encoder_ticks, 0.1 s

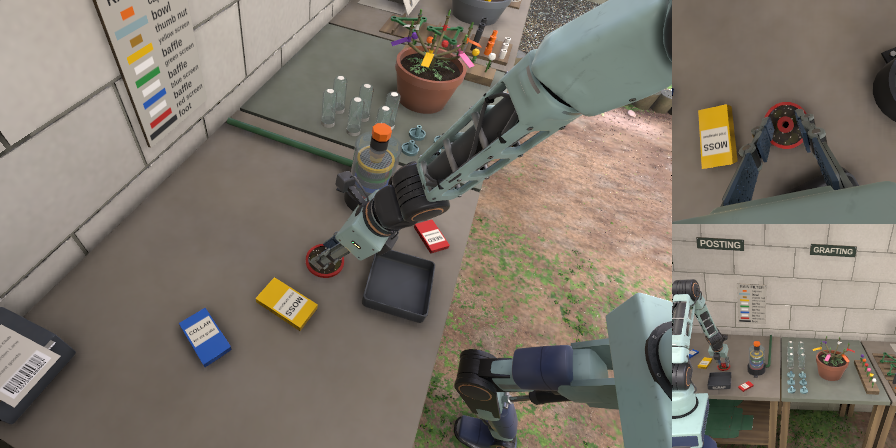R joints 3 41 -12 118 -45 -10 48, 567 -124 36, 46 -10 -88, -21 -98 0, 38. Torso joints 311. Base. Camera 468 301 666, 13 -62 -78, -95 -30 8
2083,2519,1911,3392,1537,1935,2598,38,311,0,0,2048

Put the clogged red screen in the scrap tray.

2074,2527,1902,3391,1551,1927,2591,38,312,0,0,2048
